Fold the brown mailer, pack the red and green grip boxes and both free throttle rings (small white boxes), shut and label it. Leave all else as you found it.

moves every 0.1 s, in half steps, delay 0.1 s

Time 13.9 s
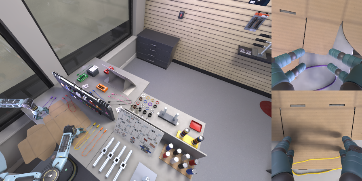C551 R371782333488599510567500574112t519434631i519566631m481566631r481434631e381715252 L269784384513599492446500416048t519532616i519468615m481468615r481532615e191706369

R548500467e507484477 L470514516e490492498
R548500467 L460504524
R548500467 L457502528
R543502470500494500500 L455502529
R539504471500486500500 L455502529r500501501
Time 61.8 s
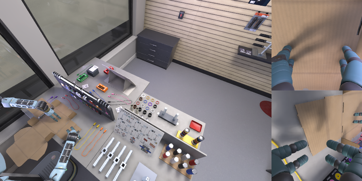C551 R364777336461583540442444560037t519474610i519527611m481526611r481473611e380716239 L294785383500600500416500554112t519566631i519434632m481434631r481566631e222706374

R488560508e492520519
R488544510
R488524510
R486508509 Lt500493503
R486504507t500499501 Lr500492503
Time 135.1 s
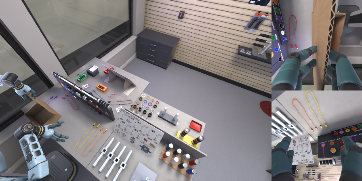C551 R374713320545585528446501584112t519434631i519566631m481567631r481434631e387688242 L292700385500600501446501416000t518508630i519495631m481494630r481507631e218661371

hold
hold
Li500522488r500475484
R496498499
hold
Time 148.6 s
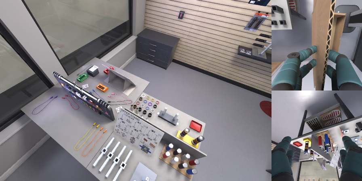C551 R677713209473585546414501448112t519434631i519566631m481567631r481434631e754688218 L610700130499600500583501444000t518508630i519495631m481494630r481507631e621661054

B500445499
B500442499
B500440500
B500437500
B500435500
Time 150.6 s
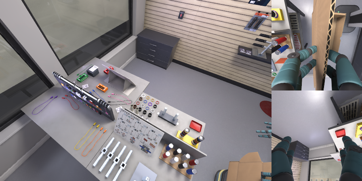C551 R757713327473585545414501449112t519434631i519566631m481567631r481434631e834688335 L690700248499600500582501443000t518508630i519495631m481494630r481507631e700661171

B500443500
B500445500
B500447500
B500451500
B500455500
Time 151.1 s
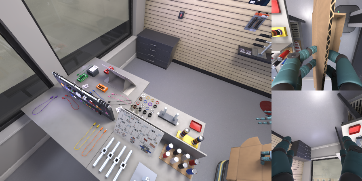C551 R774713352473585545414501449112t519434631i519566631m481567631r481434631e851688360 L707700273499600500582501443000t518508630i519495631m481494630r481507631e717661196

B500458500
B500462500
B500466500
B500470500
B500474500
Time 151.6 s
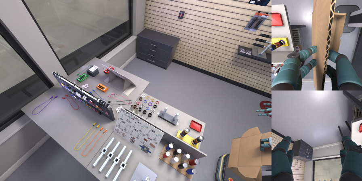C551 R786713369473585545414500449112t519434631i519566631m481567631r481434631e863688379 L718700290499600500582501443000t518508630i519495631m481494630r481507631e729661214

B500478500
B500483500
B500487500
B500492500
hold
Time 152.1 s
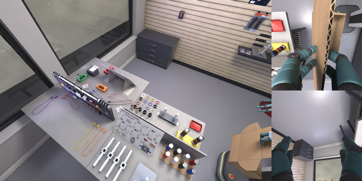C551 R792713377473585545414500449112t519434631i519566631m481567631r481434631e869688388 L724700298499600500582501443000t518508630i519495631m481494630r481507631e735661223

hold
hold
hold
hold
hold
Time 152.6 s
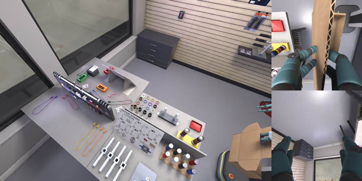C551 R792713377473585546414501449112t519434631i519566631m481567631r481434631e870688388 L724700298499600500582501443000t518508630i519495631m481494630r481507631e736661224

hold
B500497502
B500493506
B501489510
B501485513
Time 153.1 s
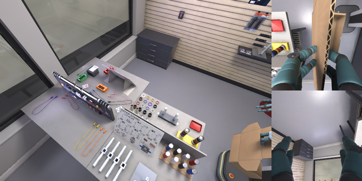C551 R791713378473585545415501448112t519434631i519566631m481567631r481434631e870688390 L724700298499600500583501444000t518508630i519495631m481494630r481507631e737661224

B502481515
B502477519
B502473522
B502469525
B503465528
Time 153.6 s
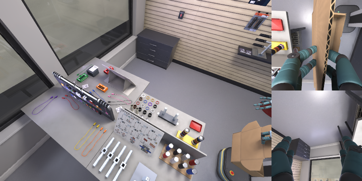C551 R789713385470585543419501442112t519434631i519566631m481567631r481434631e867688400 L728700300499600500587501450000t518508630i519495631m481494630r481507631e745661227

B504462531
B504459534
B504456537
B505453540
B505449542
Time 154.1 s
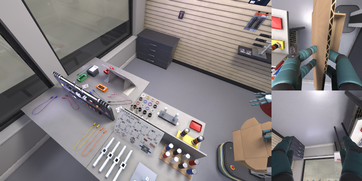C551 R784713396465585539427501432112t519434631i519566631m481567631r481434631e860688420 L734700305499600500592501462000t518508630i519495631m481494630r481507631e759661234

B505446544
B506444546
B507442548
B507440550
B507437552
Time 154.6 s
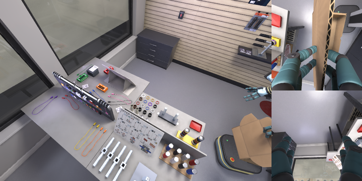C551 R775713410458585532439501420112t519434631i519566631m481567631r481434631e845688447 L741700312499600500598501478000t518508630i519495631m481494630r481507631e778661246

B507435554
B507434555
B507433556
B508431557
B508430558
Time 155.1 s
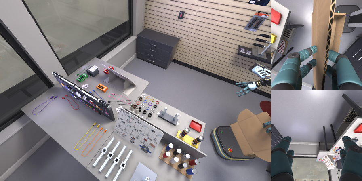C551 R761713425453585523457501410112t519434631i519566631m481567631r481434631e823688475 L748700322499600500600501498000t518508630i519495631m481494630r481507631e797661264

B508429558
B508429559
B509429559
B509429559
B508429559
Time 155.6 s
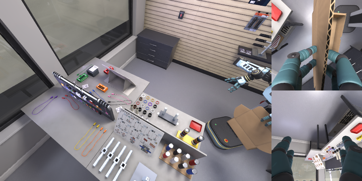C551 R743713437449585512478501403112t519434631i519566631m481567631r481434631e792688499 L753700334499600500598501520000t518508630i519495631m481494630r481507631e813661288

B508429559
B508430558
B508431558
B508432557
Lt500484492i500520490r500474484 B508433555
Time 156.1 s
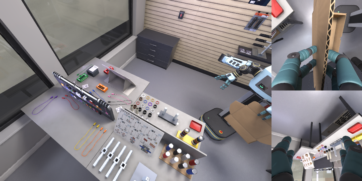C551 R723713445447585501500501400112t519434631i519566631m481567631r481434631e757688516 L755700346499600499591501541000t518508630i519495631m481494630r481507631e824661315

B507435554
B507436553
B507438551
B506441549
B506443547
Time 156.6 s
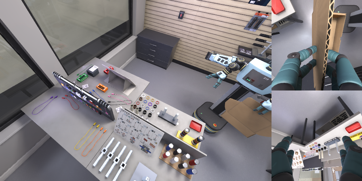C551 R703713448448585490519501402112t519434631i519566631m481567631r481434631e722688525 L754700358500600499581501559000t518508630i519495631m481494630r481507631e828661341

B506445545
B505448543
B505452541
B505455538
B504457535
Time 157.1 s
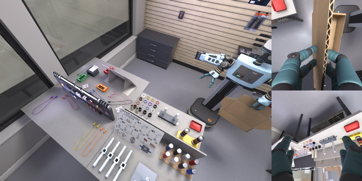C551 R687713448450585482535500406112t519434631i519566631m481567631r481434631e693688527 L752700367500600499570501571000t518508630i519495631m481494630r481507631e828661363

B503461532
B503464529
B503468527
B503472524
B502476520
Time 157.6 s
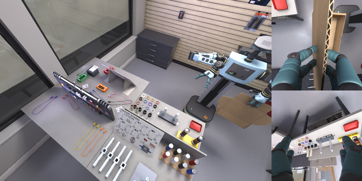C551 R676713446453585476546500411112t519434631i519566631m481567631r481434631e672688525 L750700373500600499562501578000t518508630i519495631m481494630r481507631e825661379

B501479517
Li500521489 B501483514
B501487511
B501491507
hold
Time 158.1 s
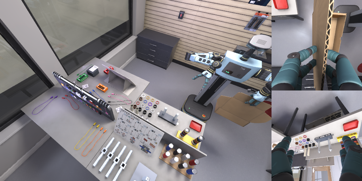C551 R671713445454585474550500414112t519434631i519566631m481567631r481434631e661688523 L749700376500600499558501582000t518508630i519495631m481494630r481507631e824661386

B500498501
B499497500
B499493500
B499489500
B499485500
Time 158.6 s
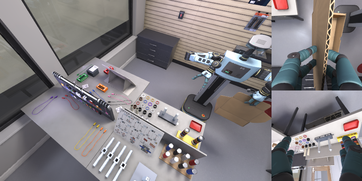C551 R670713445454585474551501414112t519434631i519566631m481567631r481434631e659688524 L748700377500600499557501582000t518508630i519495631m481494630r481507631e822661388

B498481500
B497477500
B497474500
B497471500
B497468500
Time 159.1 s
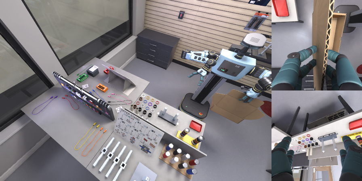C551 R660713453454585474551501414112t519434631i519566631m481567631r481434631e651688531 L739700385500600499557501582000t518508630i519495631m481494630r481507631e814661395

B496464500
B496460500
B496457500
B496455500
B495452500
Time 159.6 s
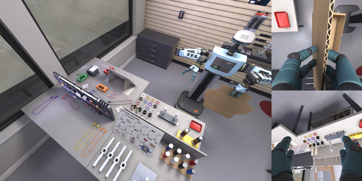C551 R644713467454585474551501414112t519434631i519566631m481567631r481434631e636688544 L723700399500600499557501582000t518508630i519495631m481494630r481507631e799661408

B494449501
B494446501
B494444500
B494441500
B494439500
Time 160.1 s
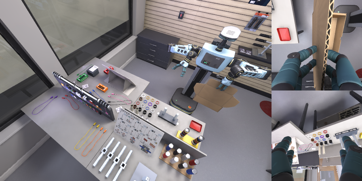C551 R623713486454585474551501414112t519434631i519566631m481567631r481434631e615688562 L701700417500600499557501582000t518508630i519495631m481494630r481507631e778661427

B494438500
B493436500
B493434500
B493432500
B493432500
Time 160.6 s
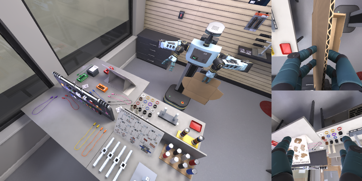C551 R596713508454585474551501414112t519434631i519566631m481567631r481434631e589688584 L675700440500600499557501582000t518508630i519495631m481494630r481507631e752661449

B493431500
B493430500
B493429500
B492428500
B492428500
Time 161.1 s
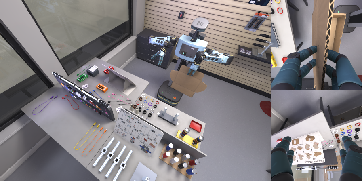C551 R567713533454585474551501414112t519434631i519566631m481567631r481434631e560688609 L646700465500600499557501582000t518508630i519495631m481494630r481507631e723661474

B493428501
B493429501
B493429500
B493430500
B493430500
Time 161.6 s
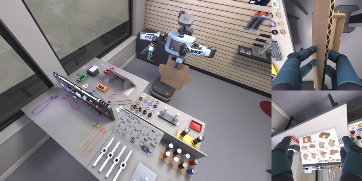C551 R538713558454585474551501414112t519434631i519566631m481567631r481434631e530688634 L616700490500600499557501582000t518508630i519495631m481494630r481507631e694661499

B492431500
B493432500
B493434500
B493436500
B493438500
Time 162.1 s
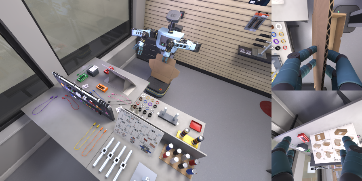C551 R510713582454585473551500414112t519434631i519566631m481567631r481434631e502688658 L588700514500600499557501582000t518508630i519495631m481494630r481507631e665661523

B494439500
B494441500
B494443500
B495446500
B495449500
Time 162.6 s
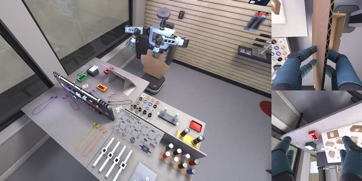C551 R485713603454585474551500414112t519434631i519566631m481567631r481434631e477688680 L564700535500600499557501582000t518508630i519495631m481494630r481507631e641661544

B495452500
B495454501
B496457501
B496460500
B496464499
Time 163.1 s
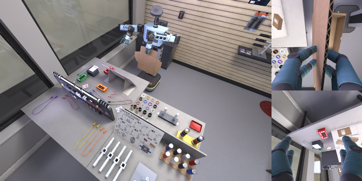C551 R466713619454585473551500414112t519434631i519566631m481567631r481434631e457688696 L545700551500600499557501582000t518508630i519495631m481494630r481507631e621661561

B496467500
B497470500
B497474500
B498477500
B498481500
